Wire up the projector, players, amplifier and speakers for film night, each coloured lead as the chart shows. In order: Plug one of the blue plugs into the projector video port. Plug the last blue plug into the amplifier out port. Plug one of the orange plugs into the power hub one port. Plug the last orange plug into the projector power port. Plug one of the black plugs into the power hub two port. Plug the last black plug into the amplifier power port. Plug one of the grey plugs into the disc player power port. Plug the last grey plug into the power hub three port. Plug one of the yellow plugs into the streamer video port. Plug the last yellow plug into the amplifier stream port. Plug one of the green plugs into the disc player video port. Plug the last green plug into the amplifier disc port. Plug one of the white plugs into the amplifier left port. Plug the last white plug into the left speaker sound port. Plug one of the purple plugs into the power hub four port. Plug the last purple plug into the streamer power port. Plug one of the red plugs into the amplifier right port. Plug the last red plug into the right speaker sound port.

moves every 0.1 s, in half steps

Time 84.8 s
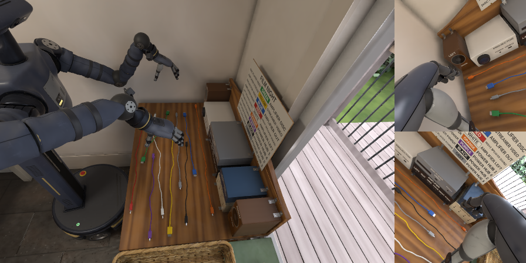C547 R484638359500600500595500530096t515488623i521606624m504606625r487607622l472604602e411572289 L473647477500600500404500471096t515512623i521394624m504394625r487393622l472396602e404661488

hold
Lm500502500
Li498500500m500519499r500511501l500502501
Li496500500m500544485r500542494l502524507
Li495500500m502555462r502563467l506554496
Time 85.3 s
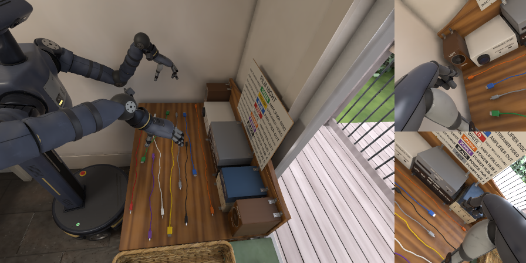C547 R484638359500600500595500530096t515488623i521606624m504606625r487607622l472604602e411572289 L473647477500600500404500471085t515512623i518395624m504429617r487424620l473412608e404661487

Lm502540457r503550448l507561468
Li498500500m502517470l505538455
Lm501504487l501511465
Lm500501494l500500486
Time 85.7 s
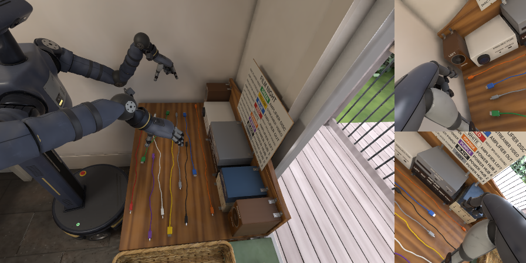C547 R484638359500600500595500530096t515488623i521606624m504606625r487607622l472604602e411572289 L473647477500600500404500471072t515512623i515395624m506457578r490460571l478462564e404661487

Lm500500495r500500498l501500496
Rm500498500 Lr500499496l501499497
Ri498500500m500481499r500489501l500498501 Lr500500498l501500498
Ri496500500m500456485r500458494l502476507 Lr500500498l500499499
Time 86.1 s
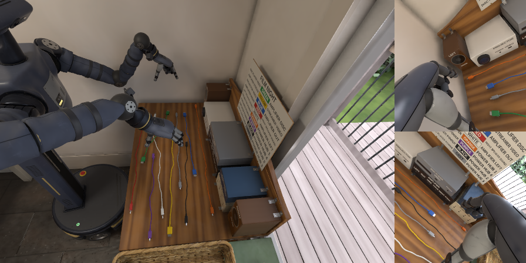C547 R484638359500600500595500530096t515488623i520606624m504593625r487599622l472602603e411572289 L473647477500600500404500471072t515512623i515394624m506456574r490460568l479462561e404661488

Ri495500500m502445462r502437467l506446496 Lr500500498l500499499
Rm502460457r503450448l507439468
Ri498500500m502483470l505462455
Rm501496487l501489465
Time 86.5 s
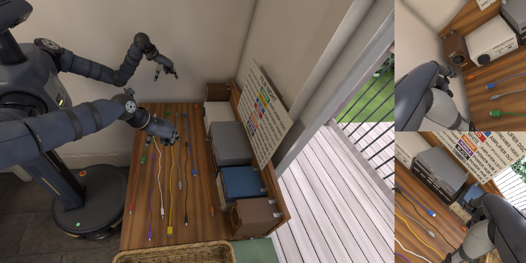C547 R484638359500600500595500530071t515488623i516605624m506544580r490539572l479537570e411572289 L473647477500600500404500471072t515512623i515394624m506456574r490460566l479461560e404661488

Rm500499494l500501487
Rm500500495r500501495l501500495
R500500497l501501496
R500500490500502500500r500500498l501500498
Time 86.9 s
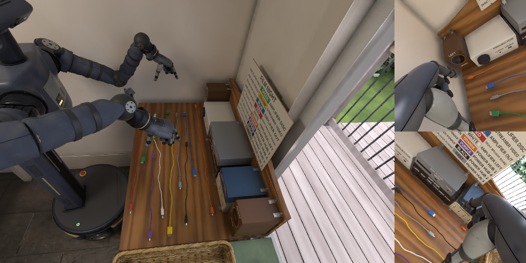C547 R484638358500600500596500530072t515488623i515605624m506544574r490540567l479538560e411572289 L473647477500600500404500471072t515512623i515394624m506456574r490460566l479461560e404661488

R503498478499506498500r500500499l500501499
R503498462499510498500
R505500448499512498500
R504504438500514497500e477546462
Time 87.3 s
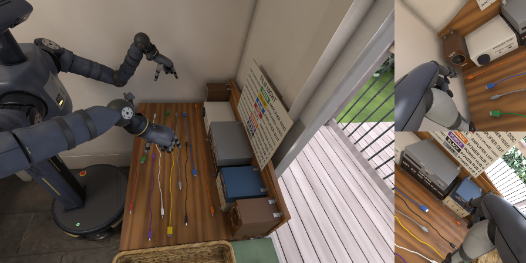C547 R485638349501600499597499522072t515488623i515606624m506544574r490540566l479539560e408576285 L473647477500600500404500471072t515512623i515394624m506456574r490460566l479461560e404661487

R502510432502518499500e476560457
R498518430501518502500e475566459
R496524434500518503500e479572463
R494532444501516504500e484582467
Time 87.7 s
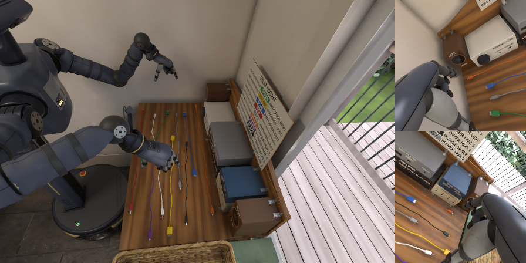C547 R484642335500600501600500509072t515488623i515606624m506544574r490540566l479539560e403590276 L473647477500600500404500471072t515512623i515394624m506456574r490460566l479461560e404661487

R494542457502514506500e494596474
R494548474501512507500e503598482
R496550495501508507500e519602495
R498550517501502507500e531606506
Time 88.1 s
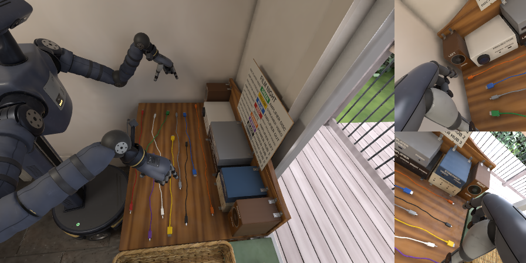C547 R483652331495600503600505502072t515488623i515606624m506544574r490540566l479539560e404612272 L473647477500600500404500471072t515512623i515394624m506456574r490460566l479461560e404661487

R500546536499498508500e546602522
R505534557497494505500e559590535
R506524572495490504500e565582546
R508512583494488502500e572568558
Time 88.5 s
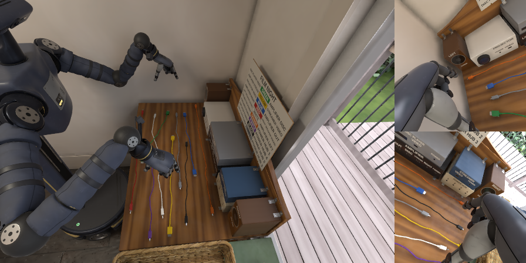C547 R484659344491600501599509507072t515488623i515606624m506544574r490540566l479539560e415631279 L473647477500600500404500471072t515512623i515394624m506456574r490460566l479461560e404661487

R507502589492486499500e575550566
R505490590489484496500e575532568
R503480587487484493500e570520569
R501474581487486493500e566510570
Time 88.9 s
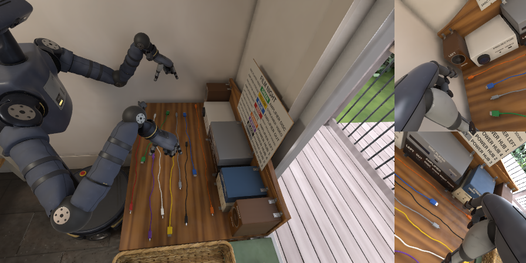C547 R486656362495599491598506518072t515488623i515606624m506544574r490540566l479539560e431639293 L473647477500600500404500471072t515512623i515394624m506456574r490460566l479461560e404661488

R499470572488488492500e556498560
R496470562490490490500
R494472551490490490500
R494478541491492492500
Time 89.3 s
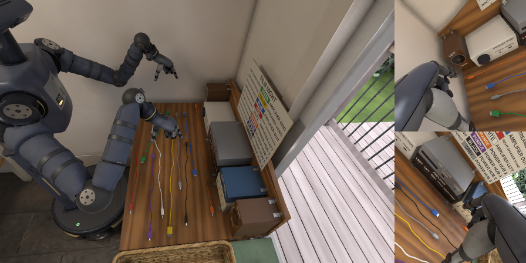C547 R485650375503598483597502525072t515488623i515606624m506544574r490540566l479539560e441639306 L473647477500600500404500471072t515512623i515394624m506456574r490460566l479461560e404661487

R497482528493496495500
R498490517498498497500
R499496506499498498500
hold
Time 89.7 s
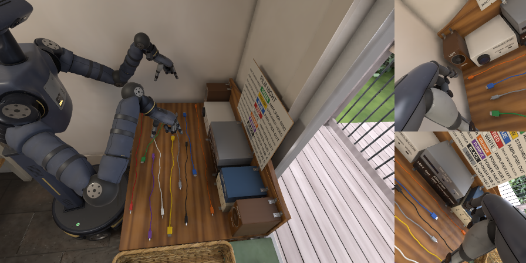C547 R485648378505598480596500526072t515488623i515606624m506544574r490540566l479539560e444638311 L473647477500600500404500471072t515512623i515394624m506456574r490460566l479461560e404661487

hold
hold
hold
B500500496
B500500490
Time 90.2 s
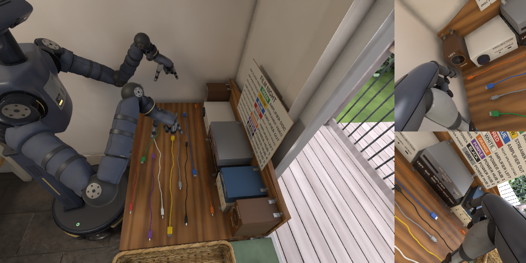C547 R485648377505598480597500526072t515488623i515606624m506544574r490540566l479539560e444638310 L473647476500600500404500471072t515512623i515394624m506456574r490460566l479461560e404661487

B500500481
B500500472
R499500496 L500500497 B500500464
B500500457
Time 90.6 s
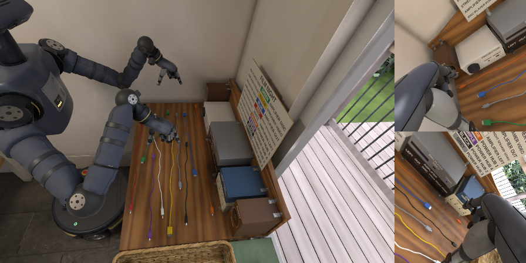C547 R482648364503598480599500517072t515488623i515606624m506544574r490540566l479539560e437638302 L480647464500600500402500480072t515512623i515394624m506456574r490460566l479461560e411661482

L500498497 B500500451
B500500444
R499500498 B500500438
R499500498500502500500 L499500498 B500500432
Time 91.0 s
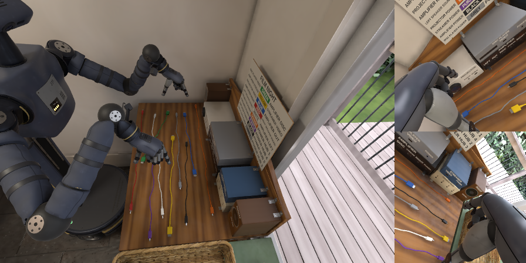C547 R474648340500598480600500500072t515488623i515606624m506544574r490540566l479539560e420638288 L489647439500600500400500497072t515512623i515394624m506456574r490460566l479461560e424661470

B500500428
L499500498 B500500424
B500500421
B500500419
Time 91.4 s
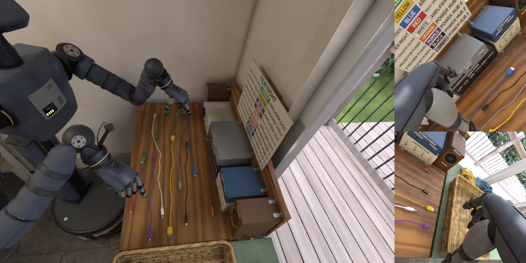C547 R457648311495598480597500476072t515488623i515606624m506544574r490540566l479539560e394638273 L495647404500600500402500520072t515512623i515394624m506456574r490460566l479461560e437661450

L499498498 B500500417
R497500500 B500500416
B500500415
B500500416
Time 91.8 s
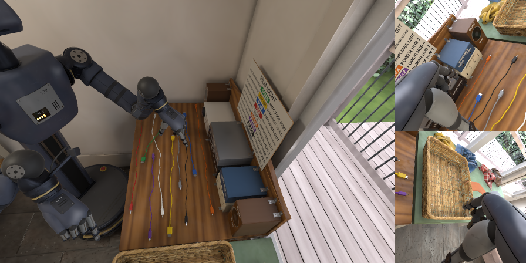C547 R432648285490598482588500453072t515488623i515606624m506544574r490540566l479539560e361638264 L491647366500600500410500544072t515512623i515394624m506456574r490460566l479461560e447661424

B500500418
B500500421
B500500425
B500500429
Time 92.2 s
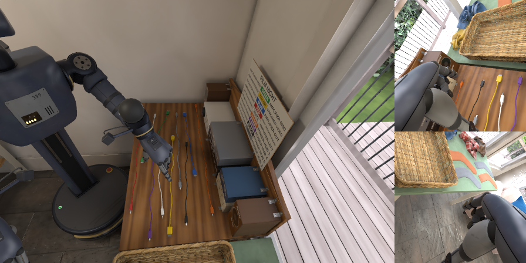C547 R403648267486598485575500434072t515488623i515606624m506544574r490540566l479539560e328638264 L479647332500600500423500563072t515512623i515394624m506456574r490460566l479461560e450661398

L501500502 B500500433
B500500438
R501498502 B500500444
L500500503 B500500451
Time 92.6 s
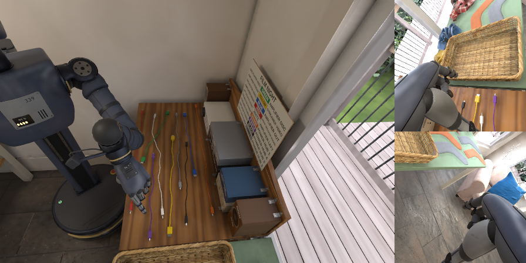C547 R379648259484598488562500421072t515488623i515606624m506544574r490540566l479539560e304638269 L465647308500600500435500576072t515512623i515394624m506456574r490460566l479461560e448661378

R503500500 B500500459
R503500500 L502500503 B500500466
B500500474
B500500482
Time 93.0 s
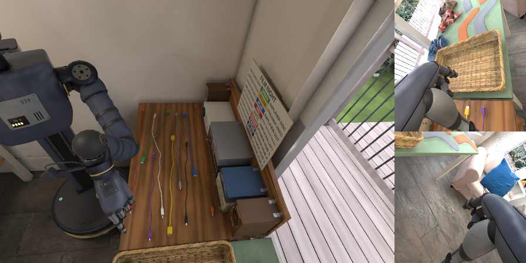C547 R365648256483598489554500416072t515488623i515606624m506544574r490540566l479539560e290638273 L456647297500600500443500582072t515512623i515394624m506456574r490460566l479461560e446661367

L501500502 B500500490
R504500502500498500500 L502500503 B503500496
B512500500
B525500501
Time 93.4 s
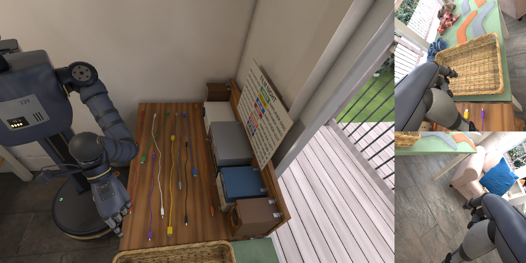C547 R366648254483598489554500416072t515488623i515606624m506544574r490540566l479539560e289638273 L457646295500600500444500583072t515512623i515394624m506456574r490460566l479461560e446661364

B539500501
B550500500
R504504492 B557500500
B561500500
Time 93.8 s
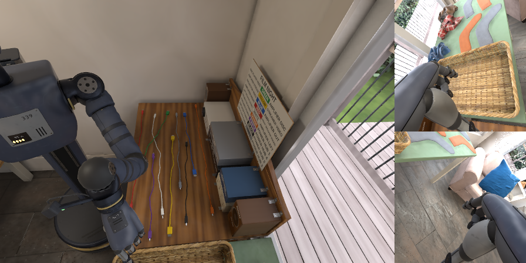C547 R379649235483598489554500416072t515488623i515606624m506544574r490540566l479539560e300638256 L470647275500600500444500583072t515512623i515394624m506456574r490460566l479461560e458661348

B561500501
B558500500
B551500500
B541500500
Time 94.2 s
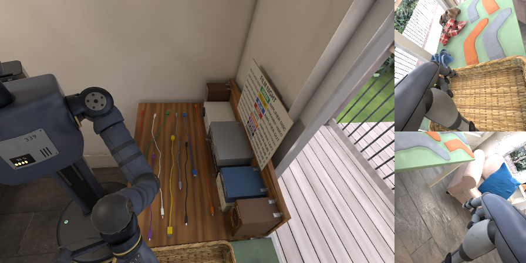C547 R392649214483598490554501416072t515488623i515606624m506544574r490540566l479539560e315638236 L484648255500600501444499583072t515512623i515394624m506456574r490460566l479461560e472661327

B528500500
B513500500
B503500503
B499500509
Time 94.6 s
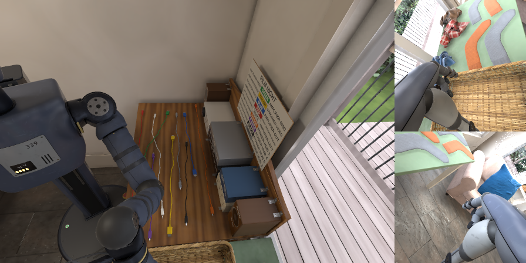C547 R396648211483598489554500416072t515488623i515606624m506544574r490540566l479539560e319638230 L487647252500600500443500582072t515512623i515394624m506456574r490460566l479461560e476661321

B499500517
B500500526
R506502498 B501500534
L504502502 B500500541
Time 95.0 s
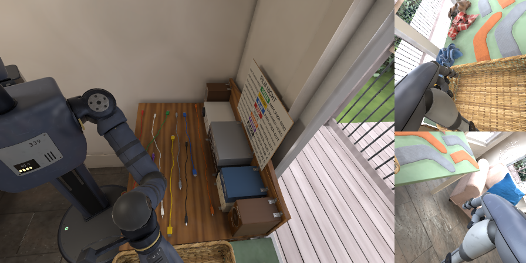C547 R408649213484598488561500421072t515488623i515606624m506544574r490540566l479539560e328638226 L495647262500600500437500577072t515512623i515394624m506456574r490460566l479461560e478661328

B500500548
Re499492498 B500500555
L500498503 B500500561
R503500500 B500500566
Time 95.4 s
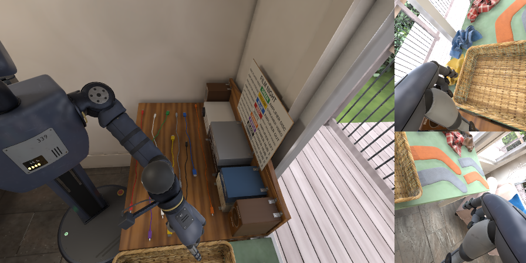C547 R431648221486598485574500432072t515488623i515606624m506544574r490540566l479539560e349637220 L508647284500600500424500566072t515512623i515394624m506456574r490460566l479461560e481661346

B500500571
B500500575
B500500578
R500500503 L500500503 B500500581
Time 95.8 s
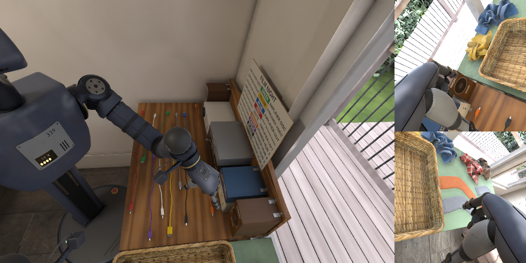C547 R459648238490598483587500451072t515488623i515606624m506544574r490540566l479539560e379637219 L521647317500600500412500547072t515512623i515394624m506456574r490460566l479461560e480661370

B500500583
B500500584
B500500584
B500500584
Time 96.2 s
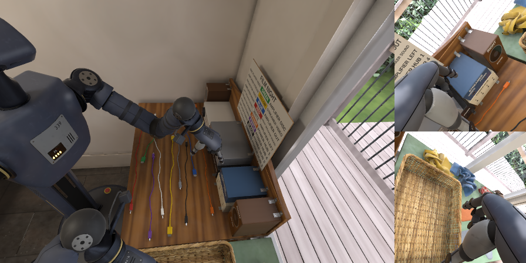C547 R485648264494598481596500474072t515488623i515606624m506544574r490540566l479539560e412637224 L525647355500600500403500523072t515512623i515394624m506456574r490460566l479461560e472661396

B500500582
B500500580
B500500576
B500500572
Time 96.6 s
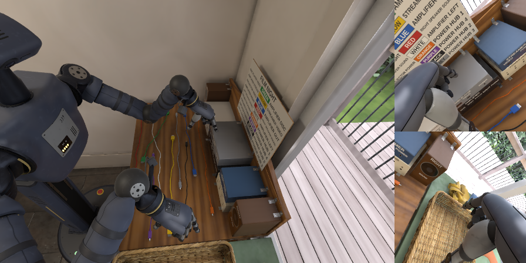C547 R503648292499598480600500497072t515488623i515606624m506544574r490540566l479539560e442637238 L521647391500600500400500500072t515512623i515394624m506456574r490460566l479461560e459661419

B500500568
B500500563
R499498498 B500500557
L500498497 B500500550
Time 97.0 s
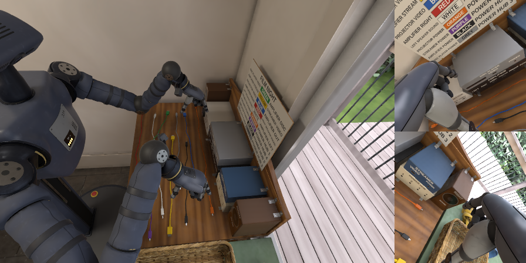C547 R512648317503598480599500515072t515488623i515606624m506544574r490540566l479539560e463637253 L511647417500600500402500482072t515512623i515394624m506456574r490460566l479461560e445661434

B500500543
R500500497 B500500535
B500500528
B500500520
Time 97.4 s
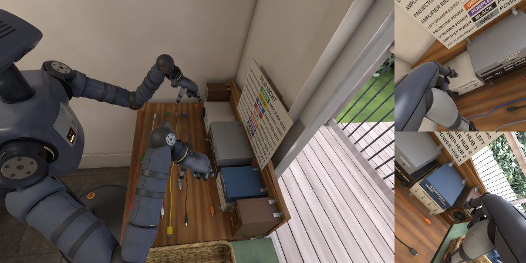C547 R515648331505598480597500525072t515488623i515606624m506544574r490540566l479539560e473637263 L504647431500600500404500472072t515512623i515394624m506456574r490460566l479461560e436661442

R499500498 L500500497 B500500512
R499500496
R499500496
hold
